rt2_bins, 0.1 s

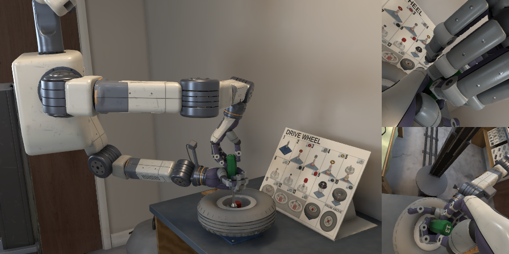R 549 -99 1107, 31 -11 -94, -89 30 -33, 25, tips 15 29 123, 20 69 125, 4 69 126, -13 63 122, -28 65 109. L 565 -156 1053, 23 -97 -3, -97 -23 5, 10, tips 15 -7 125, 19 -32 83, 6 -33 82, -9 -30 79, -18 -32 71. Base. Camera 85 -1429 1562, 24 94 -24, 96 -26 -6

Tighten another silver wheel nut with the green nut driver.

0 128 128 127 128 128 86 228 128 126 130 129 129 129 128 128 128 128 128 128 128 128 128 128 128 128 128 128 128 229 128 128 128 128 128 128 128 128 128 128 128 128 128 128 128 128 128 128
